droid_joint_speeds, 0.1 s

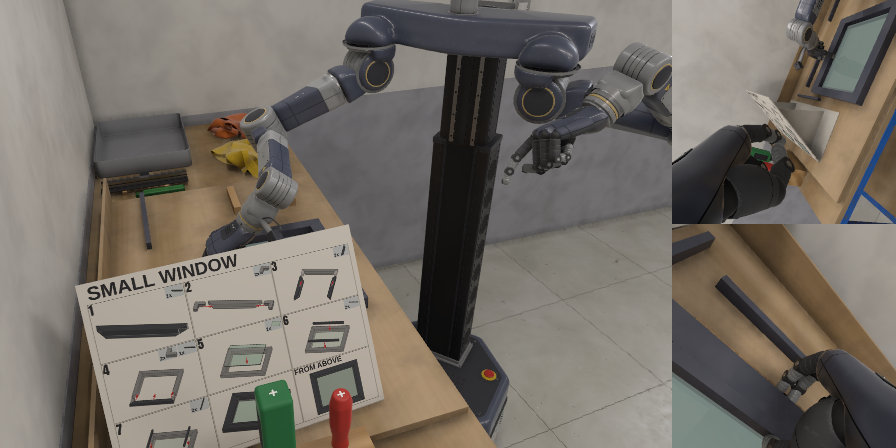R joints 36 65 -87 75 27 -88 78, 589 -271 44, -10 -14 -99, 77 -64 1, 41, tips 15 21 124, 23 81 126, 6 73 124, -10 41 57, -21 40 52. L joints 95 86 -57 115 114 -72 -45, 399 302 330, 42 8 -90, -47 87 -14, 0, tips 33 -78 95, 29 -110 121, 6 -40 64, -10 -38 58, -22 -37 54. Torso joints 624. Base. Camera 1279 430 749, -73 -45 -51, -52 85 -1

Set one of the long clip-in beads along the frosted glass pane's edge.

[0.01, 0.04, 0.04, 0.04, 0.02, -0.05, -0.03, 0.57, -0.006, -0.045, 0.005, -0.001, 0.041, 0.001, -0.002, 0.022, 0.002, 0.000, 0.000, 0.000, 0.000, 0.000, 0.000, 0.01, -0.01, 0.01, 0.01, 0.01, -0.01, -0.01, 1.00, 0.000, 0.000, 0.000, 0.000, 0.000, 0.000, 0.000, 0.000, 0.000, 0.000, 0.000, 0.000, 0.000, 0.000, 0.000, 0.000, 0.000, 0.000, 0.00]
